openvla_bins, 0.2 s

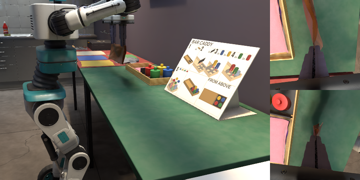R -71 -271 1417, 0 95 30, -92 12 -37, 2. L -145 -320 1581, 0 96 29, -92 11 -37, 2. Base. Camera 361, 1 -96 -29

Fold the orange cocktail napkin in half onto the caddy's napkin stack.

142 125 139 130 131 123 0 142 125 140 130 131 123 9 128 128 128
